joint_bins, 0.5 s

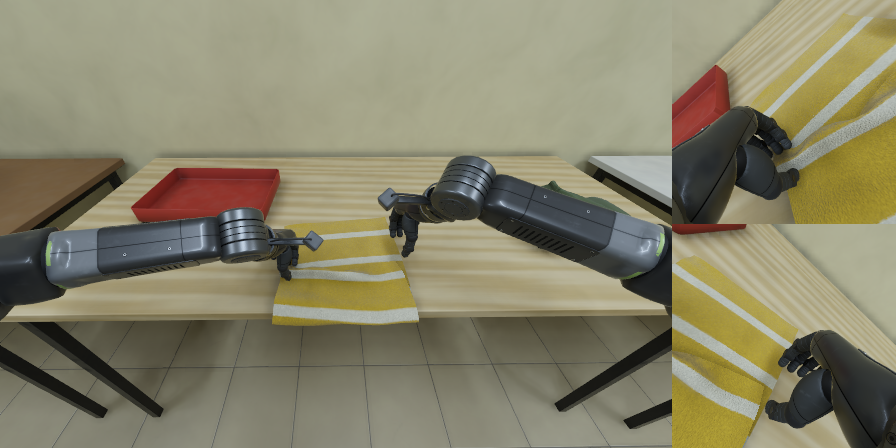R joints 98 42 -81 101 62 -72 54, 590 -143 87, -1 5 -100, 99 14 0, 47, tips 15 16 125, 21 78 126, 4 79 126, -13 79 122, -27 81 109. L joints 103 38 -99 107 54 -66 75, 567 104 27, 2 -6 -100, -100 8 -3, 27, tips 15 -26 124, 21 -68 125, 4 -68 125, -13 -68 122, -28 -70 109. Torso joints 178. Base. Head 0 29. Camera 173 0 470, 78 0 -62, 0 -100 0

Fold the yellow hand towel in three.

128 128 128 128 128 128 128 126 128 128 128 128 128 128 128 128 128 128 128 128 128 128 128 133 127 131 125 140 123 121 110 129 130 128 128 125 128 128 125 128 128 125 128 128 126 128 128 128 128 128 128 128
